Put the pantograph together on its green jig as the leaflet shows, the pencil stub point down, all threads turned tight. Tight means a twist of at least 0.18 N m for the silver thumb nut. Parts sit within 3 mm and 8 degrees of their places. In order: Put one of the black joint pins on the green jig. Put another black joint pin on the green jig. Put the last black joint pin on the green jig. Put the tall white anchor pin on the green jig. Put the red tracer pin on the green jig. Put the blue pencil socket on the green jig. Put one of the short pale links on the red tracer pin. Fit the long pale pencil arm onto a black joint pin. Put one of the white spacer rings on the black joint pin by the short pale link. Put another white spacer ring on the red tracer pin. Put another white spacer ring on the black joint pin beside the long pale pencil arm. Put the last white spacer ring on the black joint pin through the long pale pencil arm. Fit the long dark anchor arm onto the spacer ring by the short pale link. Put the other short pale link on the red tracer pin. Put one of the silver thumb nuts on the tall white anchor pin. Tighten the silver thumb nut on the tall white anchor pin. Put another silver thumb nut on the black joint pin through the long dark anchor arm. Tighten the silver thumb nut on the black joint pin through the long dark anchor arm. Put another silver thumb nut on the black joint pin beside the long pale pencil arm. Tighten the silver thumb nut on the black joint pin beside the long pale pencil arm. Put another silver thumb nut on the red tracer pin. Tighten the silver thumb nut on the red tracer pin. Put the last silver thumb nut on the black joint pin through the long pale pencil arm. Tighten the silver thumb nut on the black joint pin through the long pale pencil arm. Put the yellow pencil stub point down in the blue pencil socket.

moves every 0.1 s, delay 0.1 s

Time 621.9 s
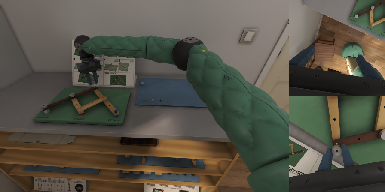C535 R428597423500600501430500428025e544536369 L354497334500600500599500511110e319500228 E494534

R503503498
R502503498
R502503498
R501503499
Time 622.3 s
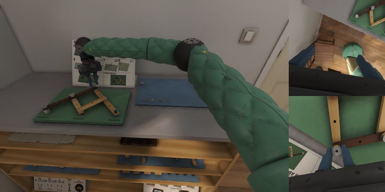C535 R429599422500600500430500428025e545537369 L354497334500600500599500511110e319500228 E494534

R502504499
R501503499
R501502499
hold
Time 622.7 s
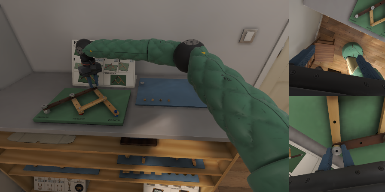C535 R429601422500600500430500428025e545538369 L354497334500600500599500511110e319500228 E494534

hold
hold
R502498499500522500500
R502499499500544500500
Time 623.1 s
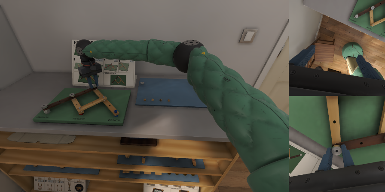C535 R429601422500600500428500430025e545538369 L354497334500600500599500511110e319500228 E494534

R501498499500555500500
R501498499500556500500e489498498
R501498499500556500500
R501498499500555501500
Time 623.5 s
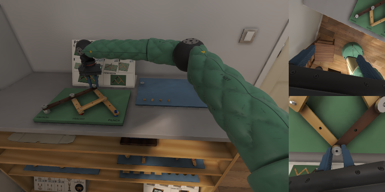C535 R429602422500600500400500501025e544536369 L354497334500600500599500511110e318500228 E494534

R501499499500555501500
R501498499500557501500e490497498
R501498499500556500500
R501498499501555500500
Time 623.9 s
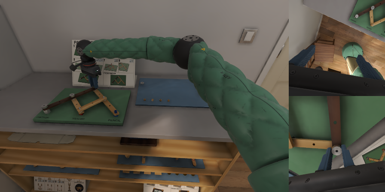C535 R429602422500600500424500565025e544534369 L354497334500600500599500511110e318500228 E494534

R501498499501556500500
R501498499500555501500
R501498499500556501500
R500498499501555500500e487495497
